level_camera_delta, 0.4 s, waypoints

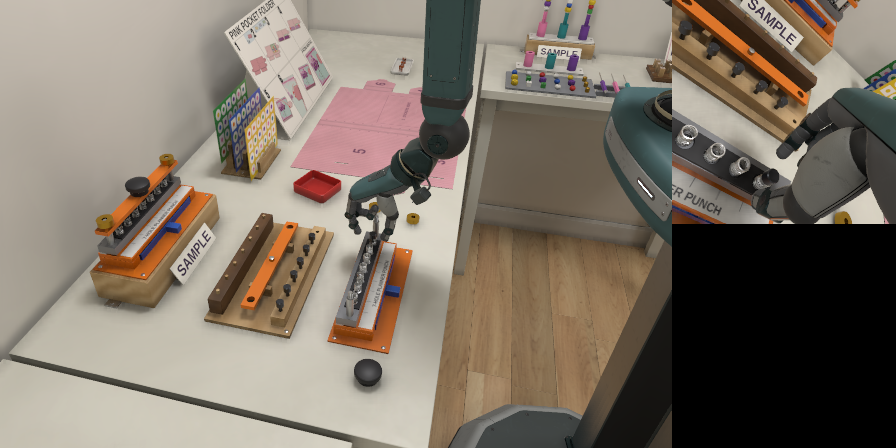R 64 611 784, 4 100 -1, -92 4 40, 22, tips 16 21 124, 15 73 125, 6 43 74. Base. Camera 1486, 0 60 80, 100 0 0

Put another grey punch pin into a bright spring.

R443489515501498505501t500500500i500500500m500500500 B500500500
